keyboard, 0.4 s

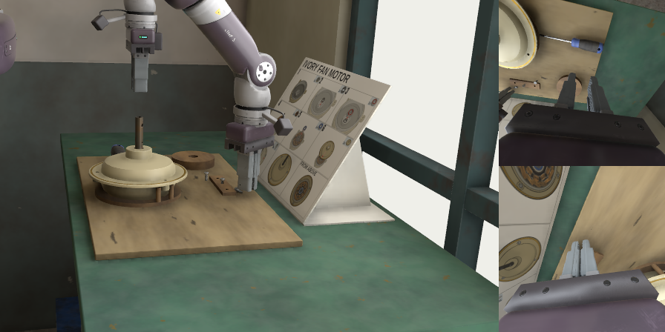R 17 382 1231, 0 100 1, -61 1 -79, 6. L -226 233 1425, 0 100 -1, -29 1 96, 24. Base. Camera 1238, 2 27 96, 100 -6 0

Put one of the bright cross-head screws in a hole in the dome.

R> f1 w1 q3 z2
